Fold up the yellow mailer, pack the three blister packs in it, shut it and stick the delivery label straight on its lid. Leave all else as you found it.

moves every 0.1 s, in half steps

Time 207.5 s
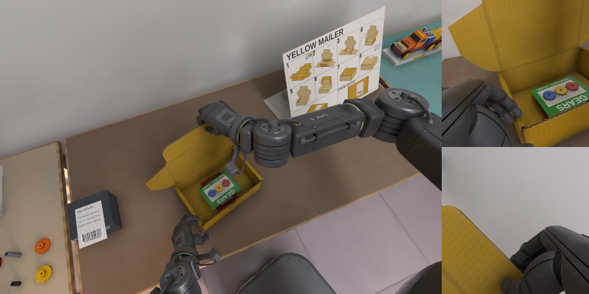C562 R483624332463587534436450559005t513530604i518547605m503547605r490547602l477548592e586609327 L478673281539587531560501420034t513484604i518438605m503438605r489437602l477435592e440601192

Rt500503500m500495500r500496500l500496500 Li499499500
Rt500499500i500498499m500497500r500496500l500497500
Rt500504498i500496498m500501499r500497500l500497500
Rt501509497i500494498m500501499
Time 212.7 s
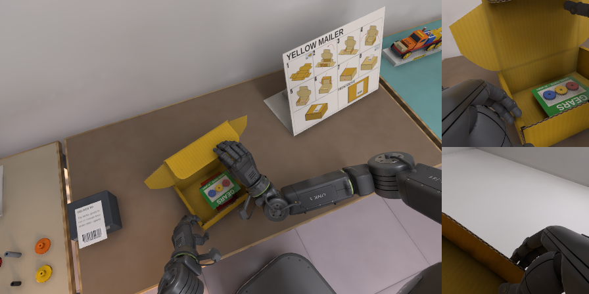C562 R491644322427514567490401509022t512524605i517558605m504558605r490558602l477556591e597641306 L478673280539587531560501420034t513484604i518437605m503437605r489437602l477435592e445614182

R545482463t500493500i500504501m501508499r501509498l500508500e547516479
R566474449494498497500r500506500
R571478458481496494500i500502500m500502500r499501501
R563488477469492488500m499498501r499498501 L498498498t500499500i500499500m501500500r500501500l500501500
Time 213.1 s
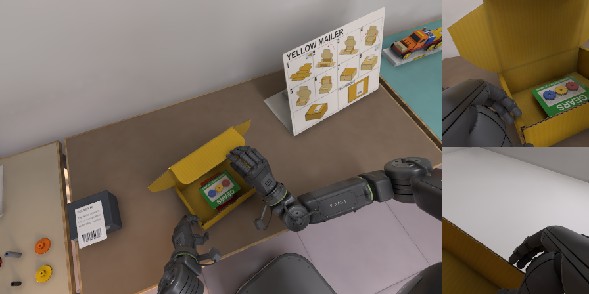C562 R501640315427520565487402516034t512518604i518563605m504565605r490564602l477563591e607643303 L478673280539587531560501420034t513484604i518437605m503437605r489437602l477435592e445614182

R557496497463488486500m499497501 L487482492500500498500t500494500i500503500m500502500
R555496510461488485500i500499500r500498500 L475468489500502496500t501491499i500504500
R554498518461488485500 L467458490503502494500i500505500m500503500
R552496522462492483500m500499500 L464458494t500503500i500499500m500499500
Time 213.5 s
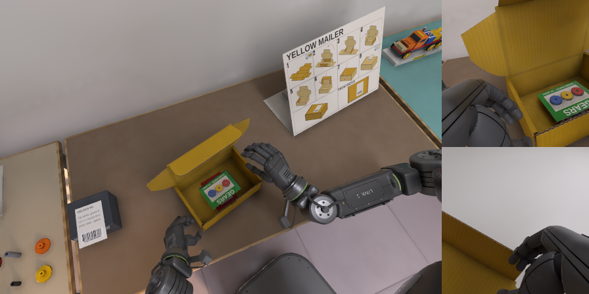C562 R510641317425542552476410537032t512517604i518562605m503562605r489562602l477563591e620637306 L473668279542585531560500420023t513476603i518441605m503440605r489438602l477436592e444610179

R549498526462494479500 L460462499502502496500m500499500
R545498525465498476500e547444530 L457466505502502496500t499506501
R543500525465502474500e537444530 L453470509504502496500
R541500525467504472500 L452474511504502496500
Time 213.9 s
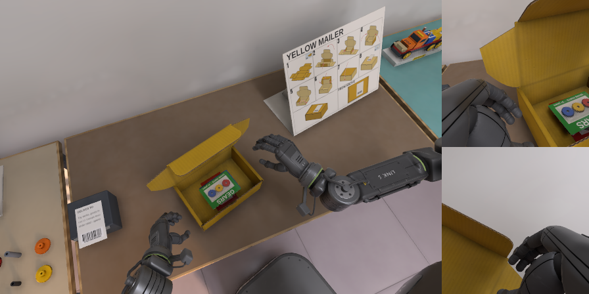C562 R519642321432562539463425555032t512517604i518562605m503562605r489562602l477563591e629628311 L466662280544584532559500419032t513483604i518438605m503438605r489438602l477436592e443604177

R541500525467506472500 L452474511502502496500
R537500526467508472500 L452476513503502494500
R535502532465508472500 L452474513
R528502539465508474500 L452476515504502496500
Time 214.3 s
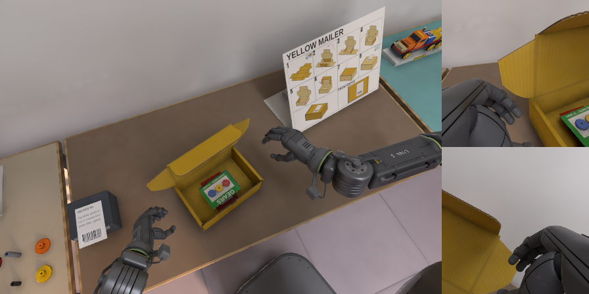C562 R525643326446580527455446571032t512517604i518562605m503562605r489562602l477563591e633619315 L457658283547582533558500418032t513483604i518438605m503438605r489438602l477436592e441599178

R519504546462506477500 L454474515504502496500
R510504552460504481500 L454476517
R503506557457500485500 L455474521502502496500
R501506557457498491500 L457478525502502496500
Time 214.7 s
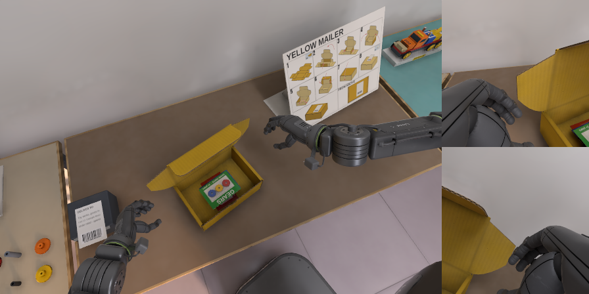C562 R527644335456590507451470582032t512517604i518562605m503562605r489562602l477563591e634611319 L448653286549580534556500417032t513483604i518438605m503438605r489438602l477436592e440596180

R499506558456494495500 L458478529504502496500
R499506556458490501500 L462480532504502496500
R500506554457486505500 L466482536504502496500
R498506554459484507500 L467484538502502496500
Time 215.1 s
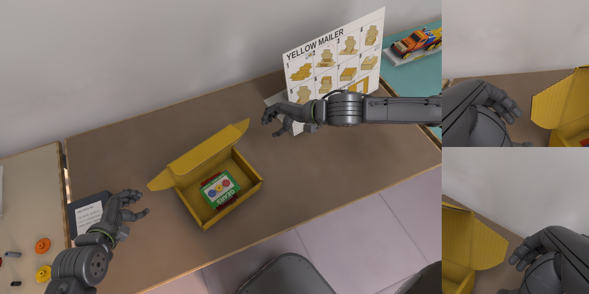C562 R527646344457588480445492583032t512517604i518562605m503562605r489562602l477563591e633606321 L442650292552578535555500417032t512483604i518438605m503438605r489438602l477436592e439596185

R494508554461482508500 L469486543502500496500
R479508560468482512500e459494521 L476488537502500496500
R457512572480482518500
R452510569490484521500 L495498507
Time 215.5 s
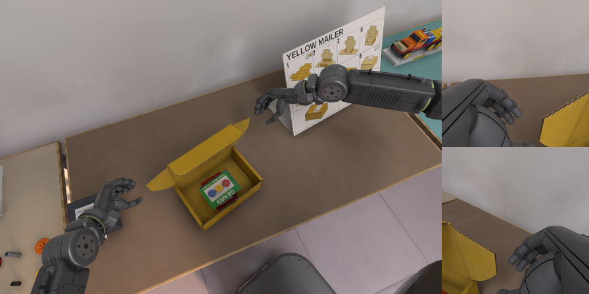C562 R522647356454579459436502577032t512517604i518562605m503562605r489562602l477563591e627604325 L438648298554577535555500416032t513483604i518438605m503438605r489438602l477436592e439598191

R465508544 L500498500
hold
hold
hold
